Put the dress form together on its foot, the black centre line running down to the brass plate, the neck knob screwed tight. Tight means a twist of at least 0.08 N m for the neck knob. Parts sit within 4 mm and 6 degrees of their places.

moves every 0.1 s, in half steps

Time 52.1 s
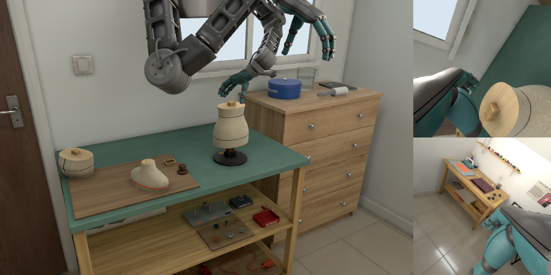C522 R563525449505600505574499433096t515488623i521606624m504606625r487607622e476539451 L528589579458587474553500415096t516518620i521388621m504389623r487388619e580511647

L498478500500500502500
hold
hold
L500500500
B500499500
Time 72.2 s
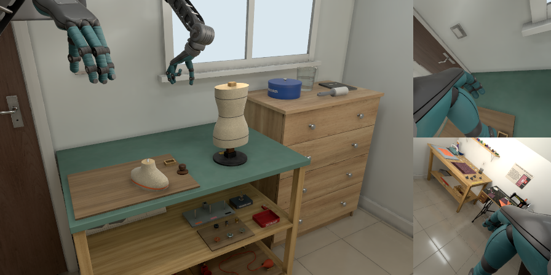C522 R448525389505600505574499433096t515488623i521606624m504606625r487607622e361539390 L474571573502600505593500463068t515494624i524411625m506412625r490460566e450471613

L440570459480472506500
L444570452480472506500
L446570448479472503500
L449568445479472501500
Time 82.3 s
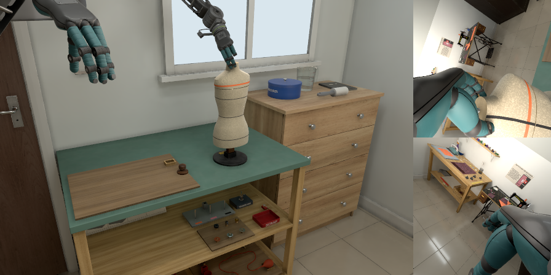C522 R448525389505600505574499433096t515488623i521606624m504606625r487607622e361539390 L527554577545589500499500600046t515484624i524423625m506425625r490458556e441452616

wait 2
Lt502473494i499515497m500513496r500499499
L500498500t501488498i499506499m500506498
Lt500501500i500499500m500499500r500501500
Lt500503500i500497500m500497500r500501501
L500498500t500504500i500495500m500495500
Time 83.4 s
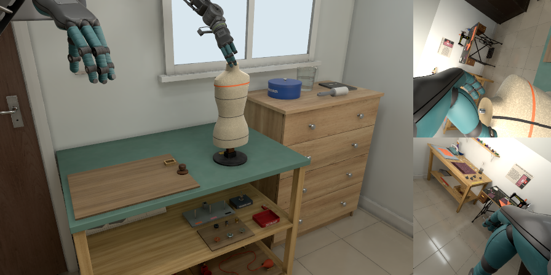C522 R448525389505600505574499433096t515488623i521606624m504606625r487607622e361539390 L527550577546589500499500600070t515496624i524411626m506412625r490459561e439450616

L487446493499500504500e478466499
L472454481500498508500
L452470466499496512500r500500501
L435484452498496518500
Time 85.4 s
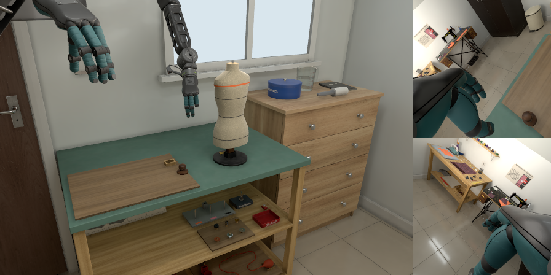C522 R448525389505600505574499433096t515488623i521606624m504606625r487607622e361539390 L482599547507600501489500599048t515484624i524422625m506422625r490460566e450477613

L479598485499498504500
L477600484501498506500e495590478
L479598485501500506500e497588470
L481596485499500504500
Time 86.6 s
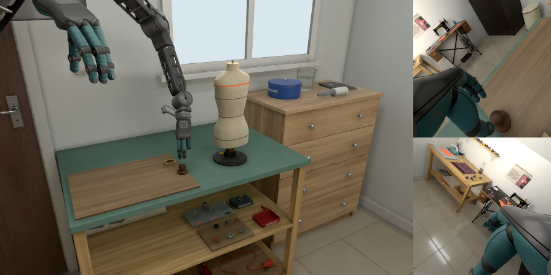C522 R448525389505600505574499433096t515488623i521606624m504606625r487607622e361539390 L473639541500600500488500599048t515484624i524422625m506422625r490460566e444514601

L502520499
L502532499
L500538500
L500542500
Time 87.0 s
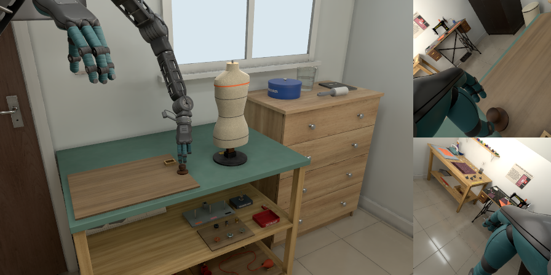C522 R448525389505600505574499433096t515488623i521606624m504606625r487607622e361539390 L473645541500600499488501599048t515484624i524422625m506422625r490460566e443519597

L500542500t500495500i500505500m500505500
L500532500
L500522500t500495500i500505500
L502510500t500499500i500501500m501500500
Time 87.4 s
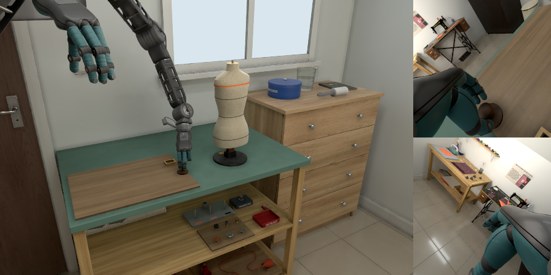C522 R448525389505600505574499433096t515488623i521606624m504606625r487607622e361539390 L473652541500600499488501599040t515481624i524426625m506426625r490460566e441526592

Lt500495499i500503499m500502499r500500499
Lt500498500i500501500m500502500r501500500
Lt500497500i500502500m500502500r500500499
Lt500498501i500503501m500503501r500500501
Lt500497500i500504500m500504500
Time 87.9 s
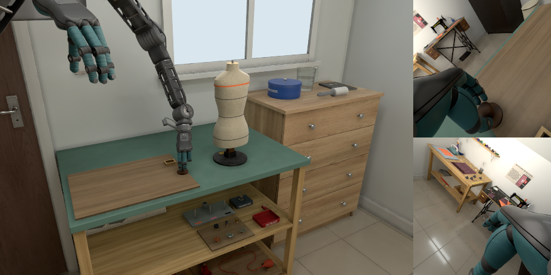C522 R448525389505600505574499433096t515488623i521606624m504606625r487607622e361539390 L473653541500600500488500599032t515476624i524430626m506429625r490460566e441526592

Lt500496500i500505500m500505500
Lt500495500i500506500m500505500
Li500505500m500505500
Lt500501500i500500499m500502500
Lt500493498i499503499m500502499r500500499
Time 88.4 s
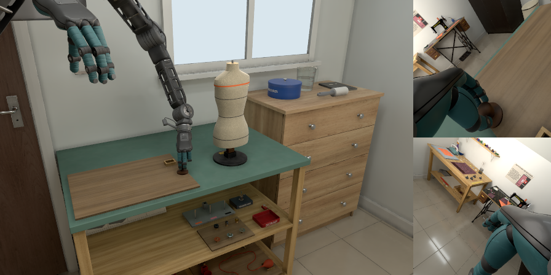C522 R448525389505600505574499433096t515488623i521606624m504606625r487607622e361539390 L473653541500600500488500599026t515475625i524434625m506434626r490460567e441526592

Lt501487496i499506498m500504498r500500497
Lt501485496i499507499m500505498
Lt501489497m500504498r500500497
Lr500500497
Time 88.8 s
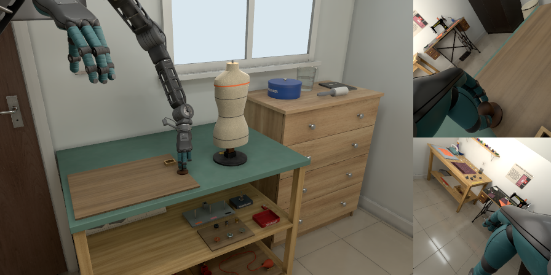C522 R448525389505600505574499433096t515488623i521606624m504606625r487607622e361539390 L473653541500600500488500599024t515473624i524434626m506434625r490460563e441526592

Lr500500497
Lr500500497
hold
L500494500t501489497m500505498r500499497
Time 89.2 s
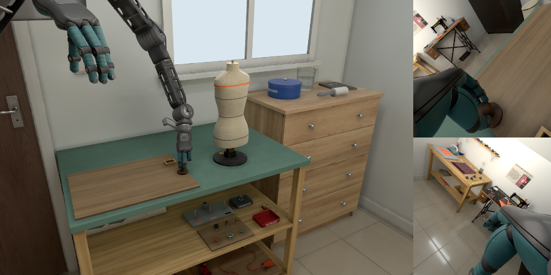C522 R448525389505600505574499433096t515488623i521606624m504606625r487607622e361539390 L473653541500600499488501599024t515473624i524434626m506434625r490460560e441526592

L500484500t501488497i499507498
L500474502r500499497
L500464500r500499498
L500458500
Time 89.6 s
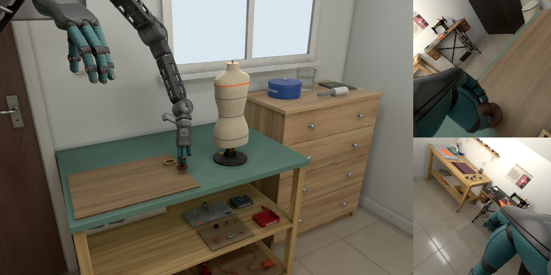C522 R448525389505600505574499433096t515488623i521606624m504606625r487607622e361539390 L473646541500600500488500599024t515473624i524434626m506434625r490458557e442521596

L502452500
L505442503500498502500r500499499
L511428507500496502500
L516414510500494500500t501487497
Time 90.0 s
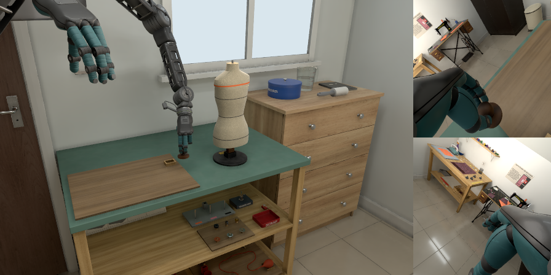C522 R448525389505600505574499433096t515488623i521606624m504606625r487607622e361539390 L475632542500600500486500599024t515473624i524434626m506434625r490457556e446510603

L519404515500492500500
L521398515500492500500t502486496i499508497m500506498
L523396516500492500500t502485496
L523396514498492501500
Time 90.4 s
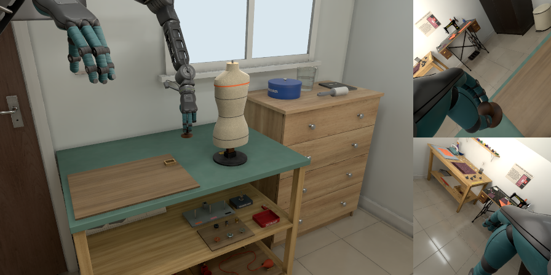C522 R448525389505600505574499433096t515488623i521606624m504606625r487607622e361539390 L480610546500600500479500598024t515473624i524435625m507434625r490457555e450489611

L523394514498492501500
L523394514500492500500
L523396516500492500500
L523396516500492502500
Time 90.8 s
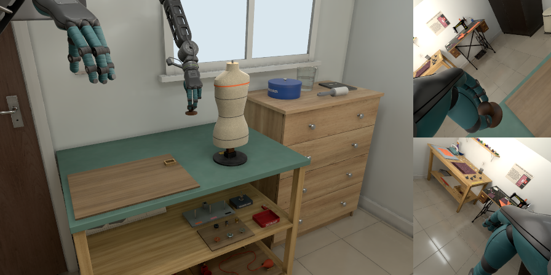C522 R448525389505600505574499433096t515488623i521606624m504606625r487607622e361539390 L484589548500600500474500597024t515473624i524435625m507434625r490457555e450467614

L523396514500490502500
L523396514500490500500
L523396516500492500500
L523394516498492500500
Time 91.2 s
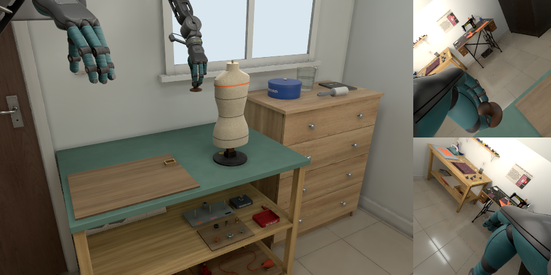C522 R448525389505600505574499433096t515488623i521606624m504606625r487607622e361539390 L490563552500600500467500594024t515473624i524435625m507434625r490457555e445446613

L523394514498492500500
L525398516500492500500
L528402519500490502500
L537414525500486502500
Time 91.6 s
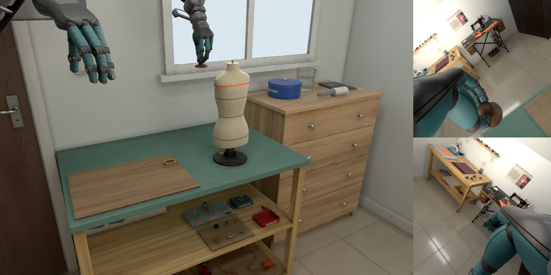C522 R448525389505600505574499433096t515488623i521606624m504606625r487607622e361539390 L495543555500600500461500592024t515473624i524435625m507434625r490457555e436429609

L553432535500480500500
L568450545500474500500
L580466554500470500500
L587474557500470500500
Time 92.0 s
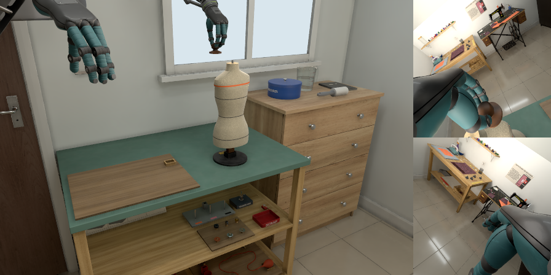C522 R448525389505600505574499433096t515488623i521606624m504606625r487607622e361539390 L512531567499600500442500582024t515473624i524435625m507434625r490457555e435423605

L587478557500470498500
L576480551500472498500e522506495
L562484541500476500500e520506494
L541490528500484500500
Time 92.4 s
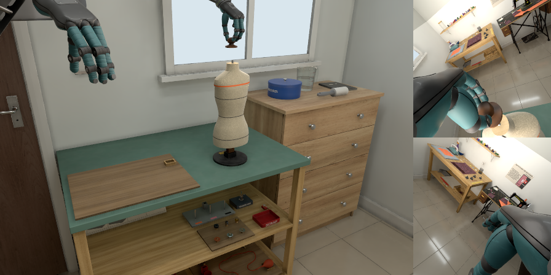C522 R448525389505600505574499433096t515488623i521606624m504606625r487607622e361539390 L527527577499600499428500569024t515473624i524435625m507434625r490457555e440424604

L518494512
hold
hold
hold
L500510500
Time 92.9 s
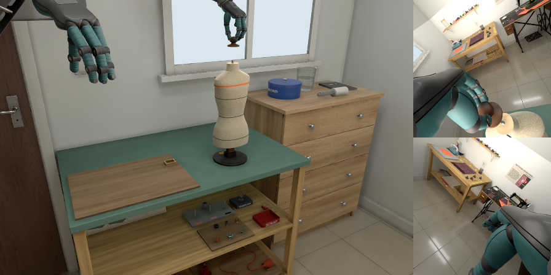C522 R448525389505600505574499433096t515488623i521606624m504606625r487607622e361539390 L528527578500600499427500568024t515473624i524435625m507434625r490457555e441424603

L500520500
L498524500
L498524500
L498524500
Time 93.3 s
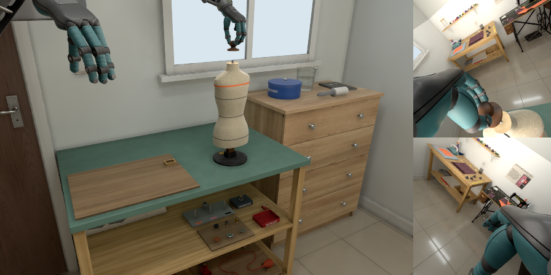C522 R448525389505600505574499433096t515488623i521606624m504606625r487607622e361539390 L528531578500600499427500568024t515473624i524435625m507434625r490457555e442427604

L500522500
L500522500
L500522500
L498522501
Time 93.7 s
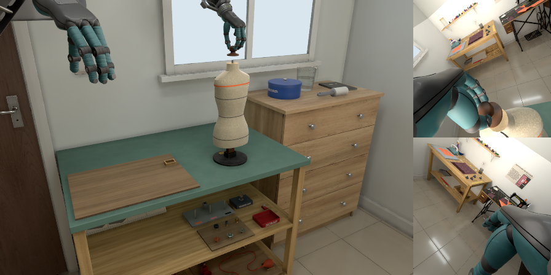C522 R448525389505600505574499433096t515488623i521606624m504606625r487607622e361539390 L528536578500600499427500568024t515473624i524435625m507434625r490457555e444430606

L498522500
L500516500
L502512500t503485496m499507498
L500510500
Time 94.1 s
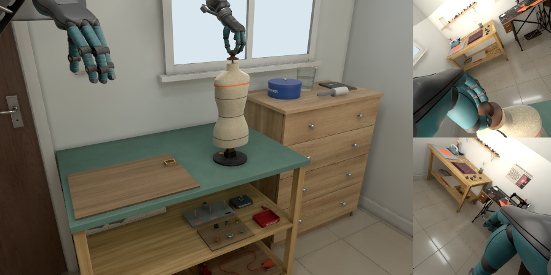C522 R448525389505600505574499433096t515488623i521606624m504606625r487607622e361539390 L528540578500600499427500568024t515473624i524435625m506435625r490457555e445433606

L500508500
L500508500
L498510500
L498512500
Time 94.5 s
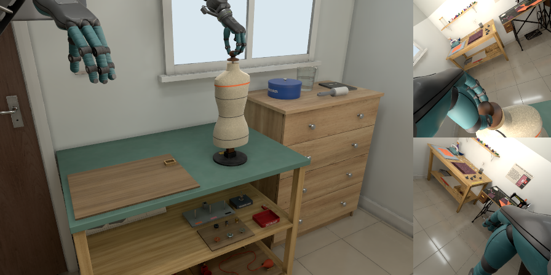C522 R448525389505600505574499433096t515488623i521606624m504606625r487607622e361539390 L528541578500600499427500568023t517473624i524434625m506435625r490457555e445434607

L496514501
hold
hold
L498508500t500485496i498510498m501504498
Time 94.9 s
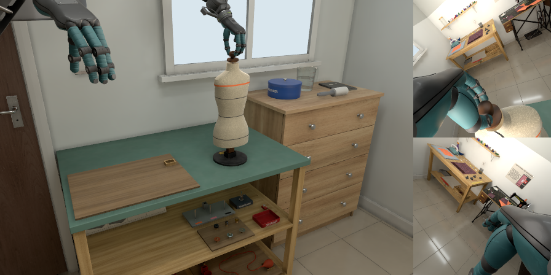C522 R448525389505600505574499433096t515488623i521606624m504606625r487607622e361539390 L528542578500600500427500568023t517473624i524434625m506436624r490457555e446434607

hold
hold
hold
L498506500500500500500
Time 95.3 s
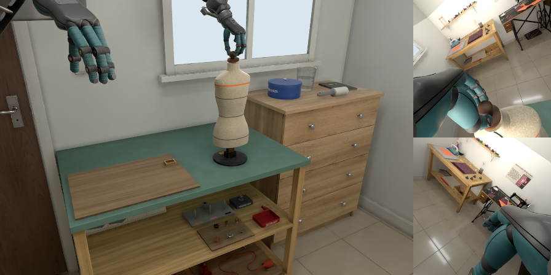C522 R448525389505600505574499433096t515488623i521606624m504606625r487607622e361539390 L528542578500600500427500568024t517473624i524433626m506435624r490457555e446434607

L498504500
L496498499
L498494501
L500490502t499485496m500505499
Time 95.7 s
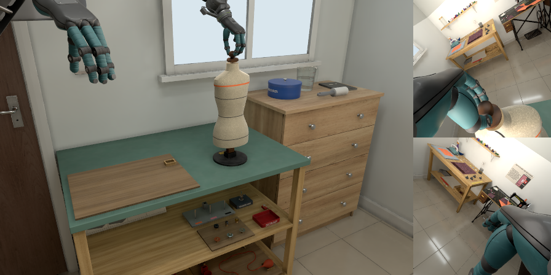C522 R448525389505600505574499433096t515488623i521606624m504606625r487607622e361539390 L528542578500600500427500568024t516473624i524434626m506435624r490457555e445434607

L500488500
hold
L500498500
hold
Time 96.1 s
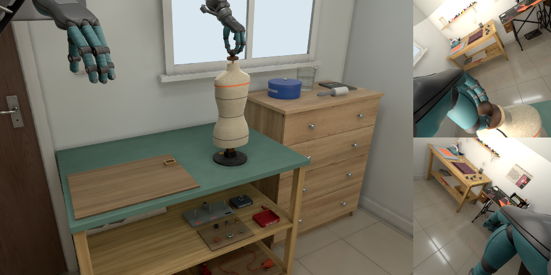C522 R448525389505600505574499433096t515488623i521606624m504606625r487607622e361539390 L528540578500600500427500568024t514472624i524434626m506434625r490457555e445432606

Lt503485496
hold
hold
hold
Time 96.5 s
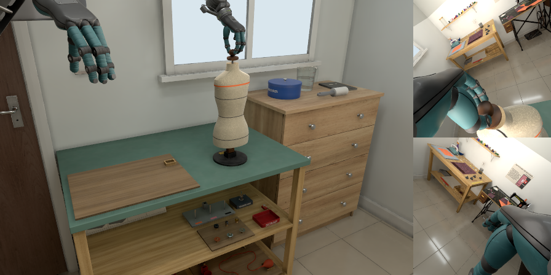C522 R448525389505600505574499433096t515488623i521606624m504606625r487607622e361539390 L528540578500600500427500568024t515473624i524434626m506435625r490457555e445433606

hold
L499498496
L497498493
L499502496
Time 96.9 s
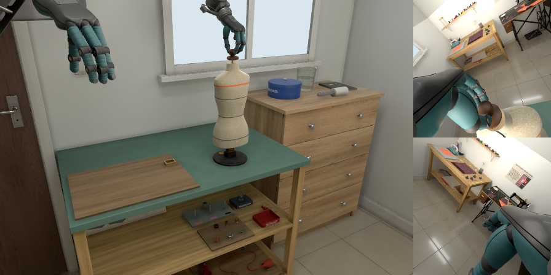C522 R448525389505600505574499433096t515488623i521606624m504606625r487607622e361539390 L527540577500600500427500568024t515473624i524434626m506435625r490457555e445432606

L498506500
L500508500
L500508500
L500510500
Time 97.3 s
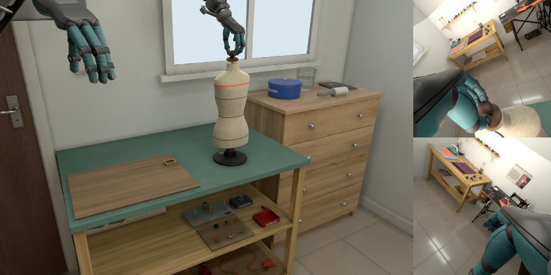C522 R448525389505600505574499433096t515488623i521606624m504606625r487607622e361539390 L527541577500600500427500568024t515473624i524434626m506435625r490457555e445433606

L500508500
L500504500
hold
hold
L500504500
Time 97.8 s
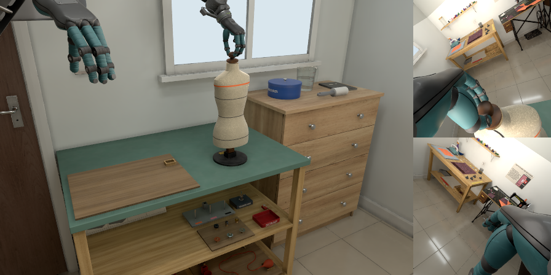C522 R448525389505600505574499433096t515488623i521606624m504606625r487607622e361539390 L527542577500600500427500568024t515473624i524434626m506435625r490457555e446434607

L500506500
hold
hold
L498504500t502489498i498508498m500504499
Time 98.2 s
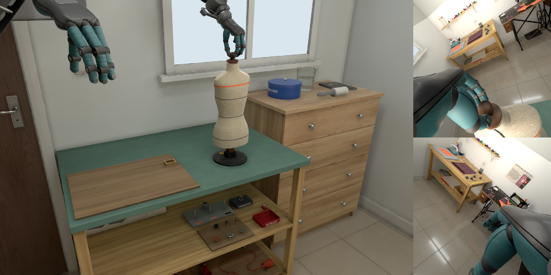C522 R448525389505600505574499433096t515488623i521606624m504606625r487607622e361539390 L527543577500600499427500568024t515473624i524434626m506435625r490457555e446434607

Lt501496499i499503499m500501499
Lt500501500i500499500m500499500
Lt500503500i500496500m500496500
Lt500504500i500495500m500495500
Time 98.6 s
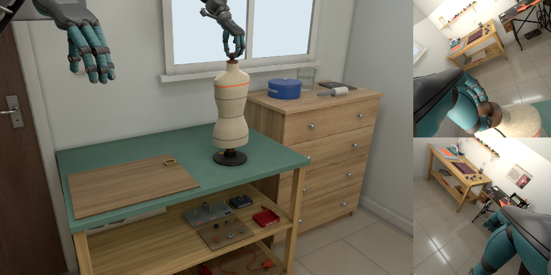C522 R448525389505600505574499433096t515488623i521606624m504606625r487607622e361539390 L527543577500600500427500568029t515475624i524431626m506432625r490457555e446434607

Lt500505500i500494500m500493500r500502505
Lt500503500i500496500m500495500r500503506
Li500498500m500498501r500503507
Lr500500506
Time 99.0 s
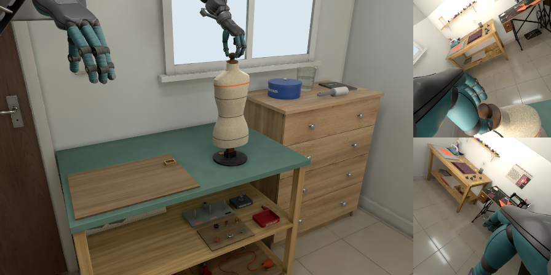C522 R448525389505600505574499433096t515488623i521606624m504606625r487607622e361539390 L527543577500600500427500568038t515479624i524427626m506427625r490460561e446434607

L501498502
L499496506i500501500r500499503
hold
hold
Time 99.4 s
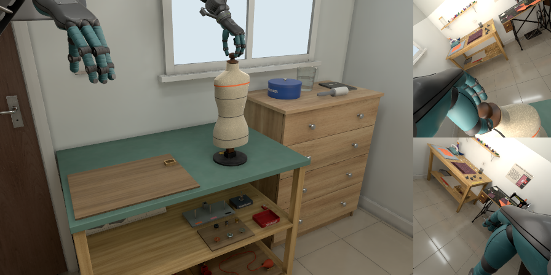C522 R448525389505600505574499433096t515488623i521606624m504606625r487607622e361539390 L527543578500600500427500568037t515479624i524427626m506427626r490459566e445434607

hold
hold
hold
hold
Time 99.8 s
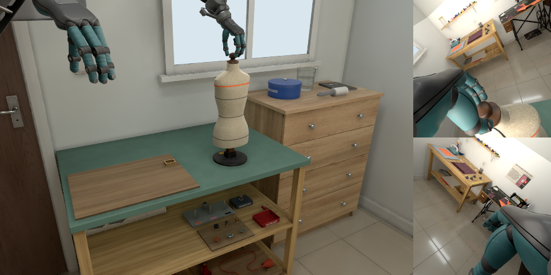C522 R448525389505600505574499433096t515488623i521606624m504606625r487607622e361539390 L527543578500600500427500568037t515479624i524428626m506427626r490459566e445434607

Lt500495500i500506500m500506500
hold
Li500506500m500506500
Lt500499500i500501500m500501500
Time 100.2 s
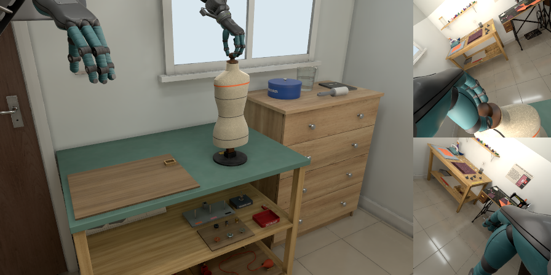C522 R448525389505600505574499433096t515488623i521606624m504606625r487607622e361539390 L527543578500600500427500568027t515475624i524434626m506433626r490459566e445434607

Lt501489497i499506498m500506497r500500499
Lt502477493i498511496m499511495r500500497
L502500500500504500500t502474491i498513496m499514494
L502500500500522500500t502477492i498510497m499513495r500500497
L502500500500546500500t502478493i499510497r500500497
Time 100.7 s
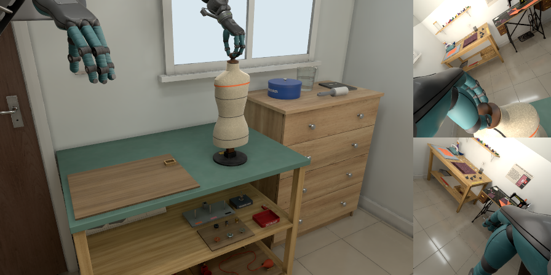C522 R448525389505600505574499433096t515488623i521606624m504606625r487607622e361539390 L527543578500600500435500576022t516472623i523436625m506434625r490459563e446436608

L501502502500570500500t501480494
L502502500500586500500t500482495i499508498m500511496r500500497
L502502499502592500500t500485496i499506499m500509497r500499497
L500502498502590500500t499488497i499505499m501507498e531602509
